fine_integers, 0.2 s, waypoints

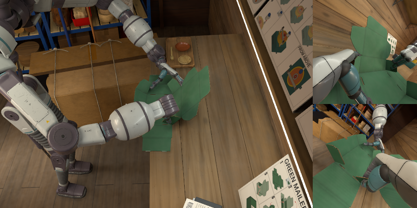R 745 -135 59, 14 2 -99, -13 99 0, 0, tips 22 48 152, 25 64 155, 9 54 81. L 724 100 30, -16 -86 -49, -98 18 0, 119, tips 22 32 141, 30 -148 142, 6 -148 143. Base. Camera 826 -1171 1278, -9 68 -73, 100 8 -5
74488,-13456,5944,-2011,29889,170,0,2190,4761,15247,2502,6449,15481,859,5411,8109,72359,9968,2994,14051,-16833,8193,11900,2183,3211,14128,3001,-14753,14198,570,-14840,14321,0,0,0

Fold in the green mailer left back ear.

73332,-13354,5543,-1720,29332,79,0,2575,7926,13801,3198,3178,13790,858,5406,7991,72304,9935,3045,14051,-16854,8197,11900,2230,3135,14104,3006,-14791,14187,570,-14835,14325,-2,0,0
